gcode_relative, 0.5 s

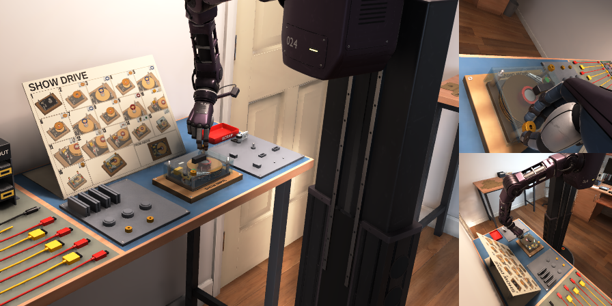R 34 -464 75, -1 0 -100, 69 72 0, 10, tips 12 27 104, 20 49 105, 5 49 105, -8 35 49, -18 34 44. Base. Camera 859 833 754, -52 -74 -41, -83 55 6

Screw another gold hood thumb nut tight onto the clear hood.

G91 G1 X0.6 Y-1.4 Z0.2 A0.1 B-0.1 C-64.0 S0.0
